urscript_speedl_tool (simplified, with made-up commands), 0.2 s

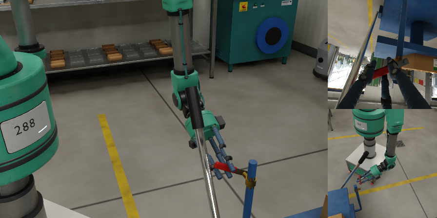R 168 601 765, 35 46 -82, 42 71 57, 35. Camera 714, -1 45 89, 100 3 0

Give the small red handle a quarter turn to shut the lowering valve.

speedl(in_tool([0.034, 0.027, 0.024, -0.14, -0.32, 0.63]), a=5)
rq_move(203)
